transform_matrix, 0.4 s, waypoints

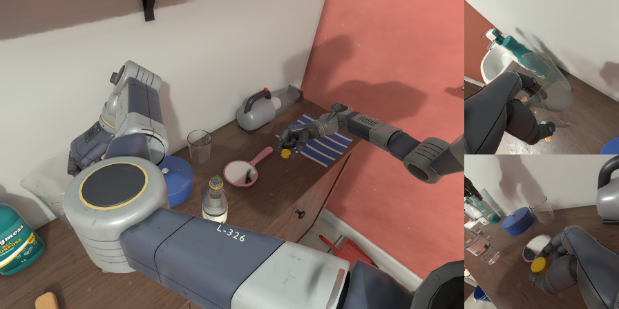R 494 -259 84, -24 88 -42, 96 26 0, 14, tips 16 25 124, 15 64 126, 7 45 62, -10 43 56, -22 41 51. L 674 235 209, 0 0 -100, -34 -94 0, 42, tips 15 -18 124, 24 -75 126, 7 -75 126, -10 -43 56, -22 -42 50. Camera 192 341 696, 47 -53 -70, -70 -71 7
right matrix: -0.111 0.965 -0.239 0.494 0.404 0.263 0.876 -0.259 0.908 0.001 -0.419 0.084; gripper: 0.014; thumb: 0.016 0.025 0.124; index: 0.015 0.064 0.126; middle: 0.007 0.045 0.062; ring: -0.010 0.043 0.056; little: -0.022 0.041 0.051
left matrix: 0.941 -0.337 -0.004 0.674 -0.337 -0.941 -0.001 0.235 -0.004 0.003 -1.000 0.209; gripper: 0.042; thumb: 0.015 -0.018 0.124; index: 0.024 -0.075 0.126; middle: 0.007 -0.075 0.126; ring: -0.010 -0.043 0.056; little: -0.022 -0.042 0.050

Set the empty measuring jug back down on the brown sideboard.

right matrix: -0.111 0.965 -0.239 0.494 0.404 0.263 0.876 -0.260 0.908 0.000 -0.419 0.084; gripper: 0.001; thumb: 0.017 0.043 0.119; index: 0.018 0.046 0.119; little: -0.021 0.041 0.051
left matrix: 0.939 -0.345 -0.005 0.678 -0.345 -0.939 -0.001 0.242 -0.005 0.003 -1.000 0.145; gripper: 0.027; thumb: 0.019 -0.052 0.114; index: 0.022 -0.057 0.121; middle: 0.005 -0.057 0.120; ring: -0.011 -0.042 0.056; little: -0.021 -0.041 0.051
